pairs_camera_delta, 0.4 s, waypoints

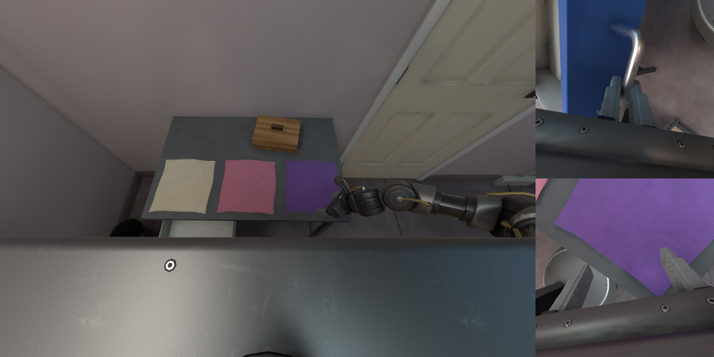R 239 99 770, -30 14 94, 71 -63 32, 88. L -318 464 775, 1 -32 95, 0 95 32, 12. Base. Head 0 63. Camera 1620, 0 -45 -89

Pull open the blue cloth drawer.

R: position x=-1 y=+1 z=+0 rotation rx=+0.1 ry=+0.0 rz=+0.0 | L: position x=+0 y=+12 z=-5 rotation rx=-0.6 ry=-0.3 rz=+0.3 grip=-12 | base forward=-1 left=+0 turn_left=+0.0
